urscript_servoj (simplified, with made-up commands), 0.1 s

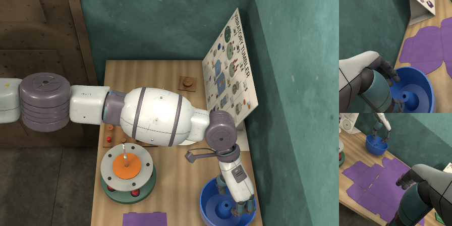R joints 54 42 -37 137 30 -104 55, 563 -148 208, 0 -1 -100, 100 0 0, 119, tips 21 -14 152, 30 130 154, 6 130 154. L joints 96 9 -70 24 97 -58 -54, 999 78 111, 1 0 -100, -54 84 0, 44, tips 21 -26 153, 33 -91 155, 9 -90 155. Torso joints 495. Base. Camera 756 -259 1098, 7 55 -83, 100 -8 3
right: servoj([0.9456, 0.7273, -0.6440, 2.3972, 0.5269, -1.8228, 0.9551])
right: rq_move(0)
right: set_thumb([0.021, -0.014, 0.152])
right: set_index([0.030, 0.130, 0.154])
right: set_middle([0.006, 0.130, 0.154])
left: servoj([1.6801, 0.1642, -1.2288, 0.4255, 1.7011, -1.0146, -0.9416])
left: rq_move(160)
left: set_thumb([0.021, -0.026, 0.153])
left: set_index([0.033, -0.091, 0.155])
left: set_middle([0.009, -0.090, 0.155])
set_torso([0.495])
set_base([0.000, 0.000, 0.0000])

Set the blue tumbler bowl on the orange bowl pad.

right: set_middle([0.006, 0.130, 0.155])
left: servoj([1.6789, 0.1617, -1.2276, 0.4207, 1.7011, -1.0132, -0.9452])
set_base([0.000, 0.000, -0.0002])
